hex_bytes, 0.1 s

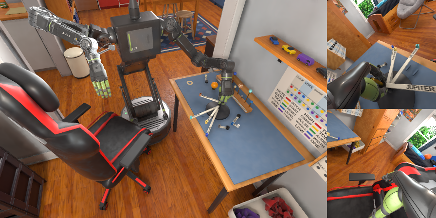R -305 616 711, 0 100 0, 39 0 -92, 96, tips 15 -12 123, 21 106 124, 4 106 125, -13 107 122, -28 104 102. L 358 801 798, -7 100 -3, -5 3 100, 15, tips 15 -32 124, 24 -59 125, 6 -63 125, -10 -43 56, -22 -42 51. Base. Camera 1604, 0 74 67, 100 1 0

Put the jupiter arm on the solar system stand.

8008008008008008000008008008008008008008008008008008008008008008007F67FD834800800800FFF800800800800800800800800800800800800800800800800800800
